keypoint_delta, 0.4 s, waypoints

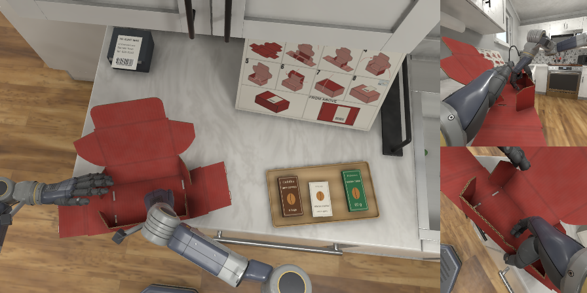R -163 1052 128, 9 97 -22, -36 24 90, 48, tips 15 16 124, 23 79 125, 7 79 125, -9 41 64, -21 39 58. L -342 1021 136, 73 55 -41, -69 57 -45, 28, tips 55 -104 74, 27 -141 100, 4 -153 102, -18 -145 97, -40 -123 85. Base. Camera 1990, 0 95 30, 100 -1 0

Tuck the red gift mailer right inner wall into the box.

R500506500500499499503499490t500501501i500501501m500500500r500500500l500500500 L503514485492516513500508511t500500500i501497496m500500500r500500501l499499499 B500500500
